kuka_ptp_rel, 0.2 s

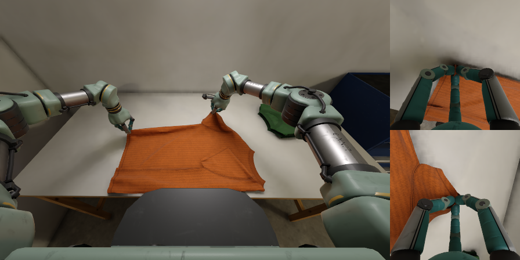R joints 86 19 -98 58 -110 67 -128, 711 -112 883, 33 19 -92, 83 -52 19, 2, tips 0 -9 144, 8 4 144, -8 5 144. L joints 93 46 -112 76 -108 80 -23, 580 359 857, 6 0 -100, 87 -50 5, 2, tips 0 10 143, 7 -3 143, -7 -4 143. Torso joints 356. Base. Head 0 48. Camera 107 1 1389, 67 0 -75, 0 -100 0

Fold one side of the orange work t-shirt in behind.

R: PTP_REL {A1 -0.12, A2 -0.23, A3 0.03, A4 -0.54, A5 0.15, A6 -0.08, A7 -0.32}
R: GRIP(11.8)
L: PTP_REL {A1 -0.09, A2 -0.01, A3 0.01, A4 -0.12, A5 0.02, A6 -0.08, A7 -0.06}
L: GRIP(9.4)
